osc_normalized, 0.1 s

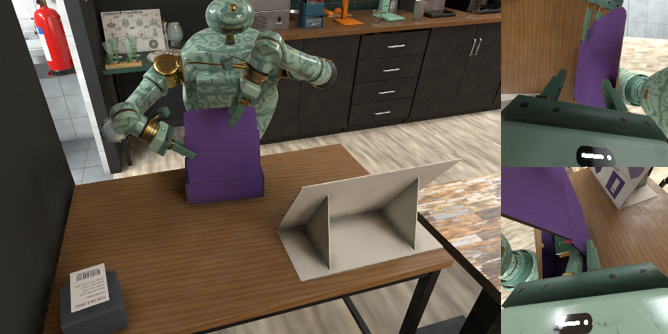R 565 -165 179, 7 81 -58, 100 -6 4, 9. L 570 -38 295, -4 -47 -88, -100 6 1, 66. Base. Camera 1506 -111 739, -83 11 -55, 14 99 -1

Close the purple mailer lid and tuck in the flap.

[0.000, 0.002, 0.000, 0.004, -0.001, -0.002, 0.92, -0.023, -0.001, -0.059, 0.000, 0.000, 0.000, -0.21, 0.000, 0.000, 0.000]
